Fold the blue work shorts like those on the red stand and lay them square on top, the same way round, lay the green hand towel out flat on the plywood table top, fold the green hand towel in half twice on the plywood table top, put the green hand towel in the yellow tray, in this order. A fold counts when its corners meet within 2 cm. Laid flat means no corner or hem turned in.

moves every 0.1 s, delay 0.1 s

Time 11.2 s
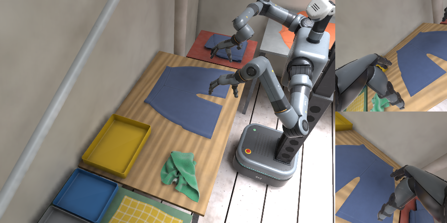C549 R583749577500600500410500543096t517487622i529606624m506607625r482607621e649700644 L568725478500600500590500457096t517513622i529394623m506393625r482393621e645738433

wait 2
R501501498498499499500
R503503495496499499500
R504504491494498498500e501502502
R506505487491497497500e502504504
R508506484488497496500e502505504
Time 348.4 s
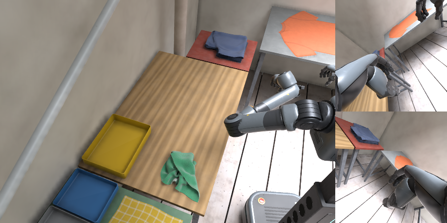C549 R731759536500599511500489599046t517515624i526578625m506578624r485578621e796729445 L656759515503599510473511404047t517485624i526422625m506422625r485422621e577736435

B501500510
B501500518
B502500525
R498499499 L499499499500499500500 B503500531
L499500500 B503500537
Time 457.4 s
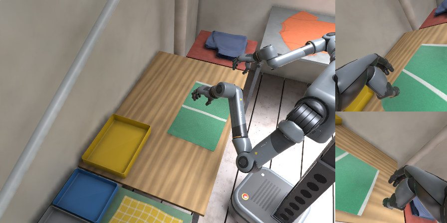C549 R609761561489599508419486558046t517515624i526578625m506578625r485578621e725708557 L548761498490599510567514427047t517485623i526422625m506421624r485422621e588754397

B500503523
R501500501 L501500501 B499503517
R502500501500501500500 B499503510
R502500501
R501499500500500500500
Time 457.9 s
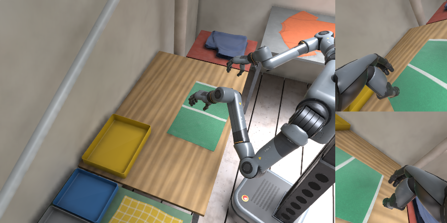C549 R601761557488599507416486553046t517515624i526578625m506578625r485578621e716708560 L544761490490599509571514431047t517485623i526422625m506421624r485422621e591754390

hold
hold
R495501502t500499500i500501500m500501500r500501500 L496501499500499500500t500501500i500499500m500499500r500499500 B500500500
R489503504500499499500t500493500i501506500m500506500r499506500 L492503498500498499500t500506500i501494500m500494500r499493500
R481506507i501507500m500507500r499507500 L487506497499497499500t500507500m500494500
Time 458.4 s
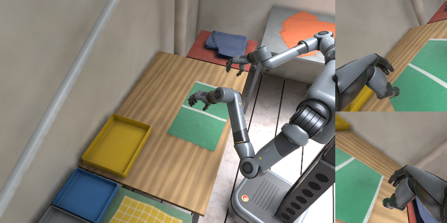C549 R600761557488599507416486553047t516515624i526579625m506579625r485579621e715708560 L543761490490599509572514432048t517486623i526421625m506421625r485421621e591754390

R476509509499499499500 L483508496499496499500t500505500m500495500
R473511510499499499500 L480510494499496499500i500498500
R471512511499498499500 L480512494500495499500
R471514511499498499500 L480515495499495499500
R472516511500498499500 L480516495499494498500
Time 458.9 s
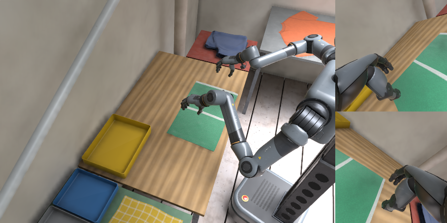C549 R586766563491599505414490551060t516509624i527585625m506585625r484585621e703713561 L534767487491599507577511438060t517491623i527415625m506415624r484415621e590753391

R472519510500498499500 L480518495499494498500
R473520510499498499500e472506495 L481519495499494499500
R474521510499498499500 L482521496499494499500
R475521510499498499500 L483522496499494499500
R477524509499498498500 L484523496499495499500
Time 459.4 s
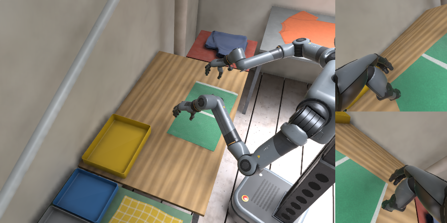C549 R572777569494600503412493547060t516509624i527585625m506585625r484585621e687718558 L523777485494600504584507446060t517492623i527415625m506415624r484415621e589754394

R478525509 L485524496499495498500
R479527508500499498500 L486526497499495498500
R481527507499498498500 L487528498499495498500
R484527506499498498500 L489527498499496498500
R488526505499499498500 L491524498499497498500
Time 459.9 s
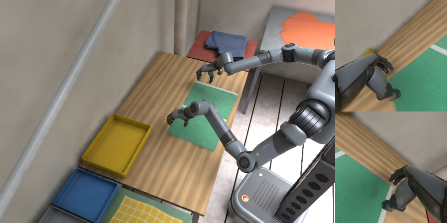C549 R560791573498600501410498544060t516509624i527585625m506585625r484585621e672722552 L515791484498600501589502454060t517492623i527415625m506415624r484415621e589754398

R491520504 L494519498
R495514502500499500500 L497514499500499499500
R498507501 L499507499500499500500
hold
hold
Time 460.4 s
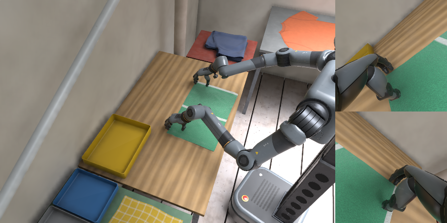C549 R557799575500600500410500543060t516509624i527585625m506585625r484585621e663725545 L513799483500600500590500457060t517492623i527415625m506415624r484415621e589754400

hold
R500501500 L500501500
R498504501 L499505500
R497508501 L498508501
R496510502 L498510501
R496509502 L498510501
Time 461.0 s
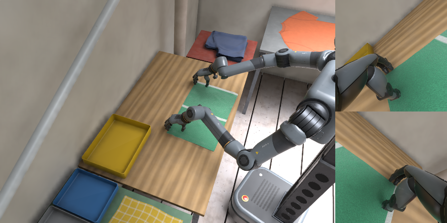C549 R556801575500600500410500543060t516509624i527585625m506585625r484585621e662725544 L513801483500600500590500457060t517492623i527415625m506415624r484415621e589755401

R498507501 L499509500
R499505500 L500506500
R500504500
hold
Rt501500500
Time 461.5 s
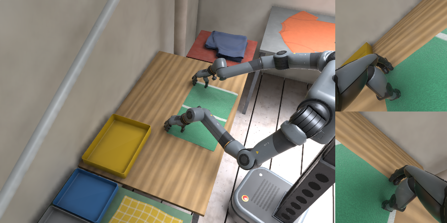C549 R555803576499600500410499543060t516508623i527585625m506585625r484585621e659726541 L512804483499600501590501457060t517492623i527415625m506415624r484415621e590755402

Rt501500500
Lt500500501
R500504500
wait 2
Rm500501500
Lt501501500
Rt501503500i500497500m500498500r500498500 Lt501498500i500502500m500501500r500504500
R501504499t500506500i500495500m500495500r500495500 L501505499t501489499i499507500m500504500r501506500
R502504499 L503505498t501479497i499513499m500507499
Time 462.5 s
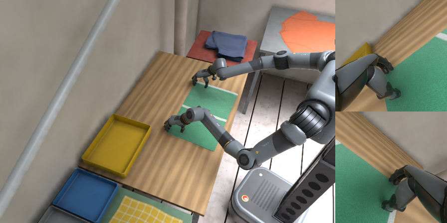C549 R555803576499600500410499543059t516509623i527584625m506585624r484584621e659726541 L512804484499600500590501457059t517491624i527416625m506415624r484417621e590755402

R503504499i500495500m500495500r500495500 L503505498t502473496i499516498m500509499r500505500
R504504499t501505500i500495500m500495500r500495500 L503504498t502476495i499516498m500511499r501507500
R504504499t501505500i500495500m500495500r500495500 L503504498t501483496i499513498m500511499r501509500
R504504499i500495500m500495500r500495500 L503504498t501488496i499511498m500511499r501510500
R504504499t500504500i500495500m500495500r501494500 L503503498t500492497i499509498m500509499r501509500
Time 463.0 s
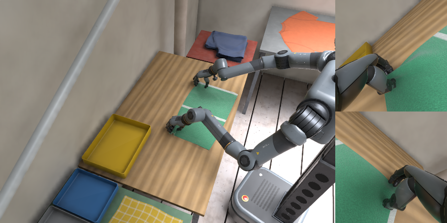C549 R557803575499600500410499543046t516514623i526578625m506577624r485576621e661727543 L514804483499600501590501456011t518461619i525436622m506430623r485428621e591755401

R504504499t500504500i500495500m500495500r501494500 L504504498t501492498i499509499m500507500r501507500
R504504499t500504500i500495500m500495500r501494500 L503504497t501492497i499509498m500507499r500506500
R504504499t501504500i500495500m500496500r501494500 L503504497t501490497i499509498m500507499r500504499
R504504499t500504500i500495500m500496500r501494500 L504505497t501488496i499510497m500508498r500504499
R504504499t500504500i500495500m500496500r501494499 L504505498r500503500
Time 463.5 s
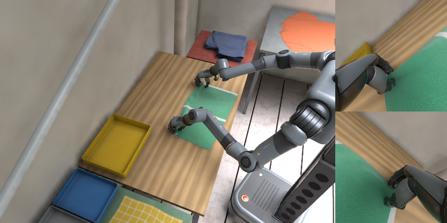C549 R558803574499600500410499543034t516520623i526571625m506570624r486567621e663727544 L515804482499600501590501457006t518460620i525439623m506436623r486438621e592756399

R504504499i499495500m500496500r501494499 L504505498t501487495i499511496m500508498r500503500
R505504499t500503501i499494500m500496501r501494500 L504505498i499512497r500503500
R505504499t500503501i499494500m500496501 L504505497m500508498
R504504498t500504500i499494500m500495500r500495500 L504505497t502486495m500509498
R504505498t500505500i499494500m500494500r501494500 L504505497i499512496r500502500
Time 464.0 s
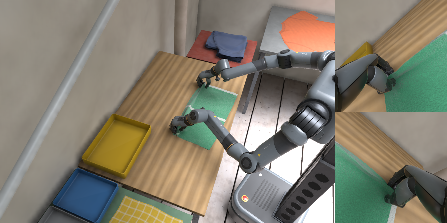C549 R560803573499600500410499543021t517527624i525564625m506564625r486559621e666727545 L517804481499600501590502457005t518460620i525440624m506437624r486442621e593756398

R504504499t500505500i499493500m500494500 L504505497t502484494m500509497
R505504499t501505500i499493499m500494499r500495500 L504506497i499513495m500510497r500502500
R505505499t501506500i499491499m500493499r501494500 L504505498
Rt501506500i499491499m500494499 L503505498
Rt501506500i500496499m500495500 Lr500501500
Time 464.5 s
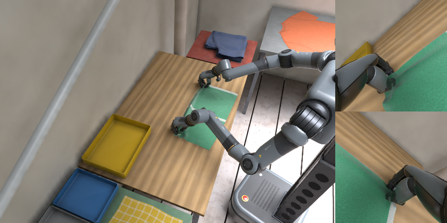C549 R561803573499600500410499543009t516532624i524558626m506556625r487550621e668728546 L518803481499600501590502457005t518460621i525441624m506437625r487444621e594757397

Rt501508500m500494500 Lt502483493
Rt501504499m500494500 Li499514495
R502504501i500498499m500494499 Lm500510496
Rt502515495i499491497m500496497 L501505499
Rt503525492i499486495m500494496 Lr500501500
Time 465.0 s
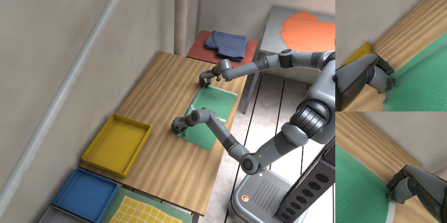C549 R561803573499600500410499543004t516533624i524556625m506551626r487548621e668728546 L518803481499600501590502457005t518460621i525441624m506437625r487445621e594757397

R501504500t504532487i499482493m500492495
Rt504530488
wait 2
R501503500 L501503498
R502501500 L502502498
R503499500 L502500498
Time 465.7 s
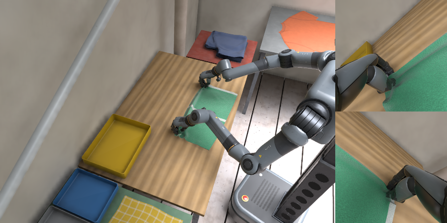C549 R561803572499600500410499543000t516537624i524553625m506553625r487548621e668728546 L518803481499600501590501457005t518460621i525441624m506437625r487446621e594757397

R503496500501501500500 L503497498
R503493499 L503494498500500500500
R503492498500500501500 L503492498500500501500
R502492499500500501500 L502492498
R502493500 L502493499
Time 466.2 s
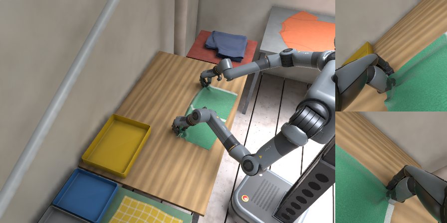C549 R563801572499600501410499544000t516538624i524553625m506553625r487548621e671727548 L520801480499600501590501457004t518460621i525441624m506438625r487446621e594757395

R501495499 L501495500500500501500
R501497499 L501497500
R501498499 L501498500
R501499500501500501500
hold
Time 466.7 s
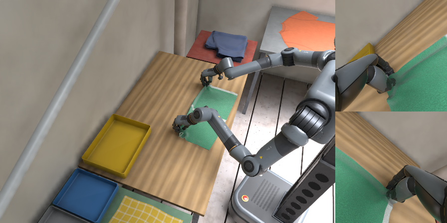C549 R563798572498600501410498544000t516538624i524553625m506553626r487548621e672727549 L520799480498600500590502457004t518460621i525441624m506438625r487446621e595757395

R500500500500500500500
hold
hold
hold
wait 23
R501498500 L500498499
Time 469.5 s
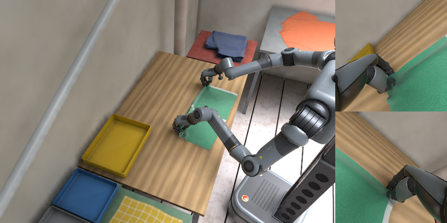C549 R563798572498600502410497544000t516538624i524553625m506553626r487548621e673727549 L520799480498600500590502457004t518460621i525441624m506438625r487446621e595757395

R502495499500500501500 L501495499501500501500
R504491498501500502500 L502493499501500502500
R505489497501500503500 L503492498501500503500
R506488498501500503500 L503490498502500503500
R507487497501500504500 L504489497502500504500
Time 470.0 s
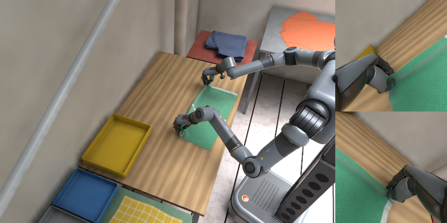C549 R565794571495600503410494544000t516538624i524553625m506553626r487548621e676727551 L521796479495600502590506457004t518460621i525441624m506438625r487446621e596757393

R508487496502500504500 L505490497502501504500
R509488495502500504500 L505491497502501504500
R510488495502500504500 L505491497502501504500
R511490495501500504500 L507493496502500504500
R511491495501500504500 L508494496502500505500
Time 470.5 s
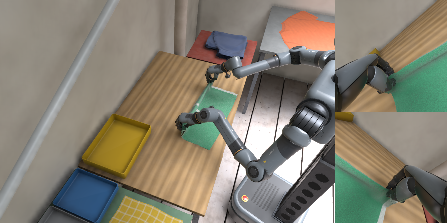C549 R569788568487599507411486543000t516538624i524553625m506553626r487548621e685727553 L523790478487599506589514456004t518460621i525441624m506438625r487446621e599758389

R513493495502501505500e519501503 L508495496502501505500
R514494494502500505500 L508496496502501504500
R513495493502500504500 L509496495502501504500
R513495493502500504500 L510496495502501504500
R514496494502500504500 L510497495502500504500m500510496
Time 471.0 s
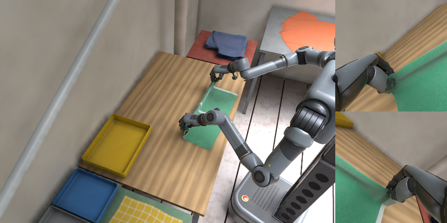C549 R576784565479597510413477543000t516538624i524553625m506553626r487548621e695729554 L528788475479597511587523456004t518460621i525441624m506438625r487446621e604759384

R514497494502500504500 L509499495502500504500
R514498493502500504500 L509500495502501505500
R515500493502500505500 L510500495502501505500
R514501493502500505500 L510501495503500505500
R514503493502501505500 L510502495503500505500
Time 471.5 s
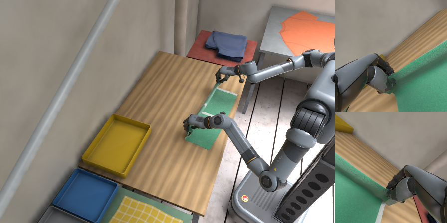C549 R583783561471595514415468542000t516538624i524553625m506553626r487548621e706732552 L532787473471595515584532456004t518460621i525441624m506438625r487446621e612760379

R514505494503501505500 L509504495502501505500e514499490
R514506494503500505500 L509504495502501504500
R513506494502500504500 L509505495502500504500
R513508494502501504500 L509505495503500505500
R513508494502501505500 L509506495502501505500
